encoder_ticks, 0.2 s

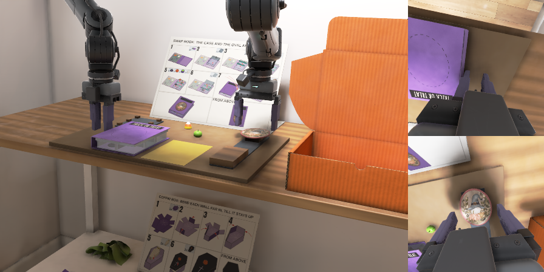R joints -4 5 -11 83 -17 -77 29, 379 -187 62, 0 0 -100, 0 -100 0, 94. L joints 46 37 -123 101 -32 -43 -39, 181 190 46, 0 0 -100, 1 100 0, 29. Torso joints 757. Base. Camera -810 -559 376, 88 39 -28, 42 -91 3
2002,2105,1920,2987,1852,1173,2373,94,2576,2466,654,3195,1681,1557,1603,29,757,0,0,2048

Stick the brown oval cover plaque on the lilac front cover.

2002,2105,1920,2987,1852,1173,2373,94,2593,2507,641,3224,1697,1562,1579,29,757,0,0,2048
